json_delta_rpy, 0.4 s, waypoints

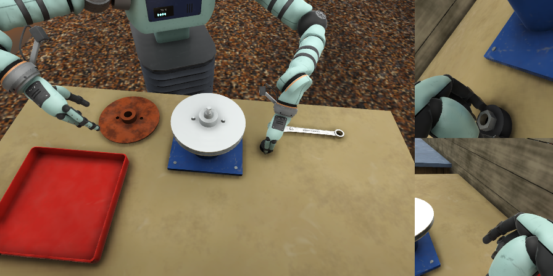R 539 -290 236, -12 52 -85, 98 21 0, 43, tips 12 1 104, 13 78 105, 5 37 62. L 613 157 16, 0 0 -100, -80 61 0, 23, tips 13 -15 105, 13 -64 106, 5 -36 62. Base. Camera 926 -161 638, -52 20 -83, 31 95 3

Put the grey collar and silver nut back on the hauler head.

{"right": {"thumb": {"thumb_x": -0.3, "thumb_y": -0.4, "thumb_z": 0.1}, "index": {"index_x": -0.1, "index_y": 0.1, "index_z": 0.0}, "middle": {"middle_x": 0.0, "middle_y": 0.0, "middle_z": 0.1}}, "left": {"position": {"x": 0.2, "y": -0.3, "z": 3.0}, "grip": 0.07, "thumb": {"thumb_x": 1.8, "thumb_y": -22.9, "thumb_z": -5.4}, "index": {"index_x": 3.1, "index_y": 22.0, "index_z": -5.4}, "middle": {"middle_x": 0.0, "middle_y": -0.1, "middle_z": -4.5}}, "base": {"forward": 0.0, "left": 0.1, "turn_left": 0.0}}
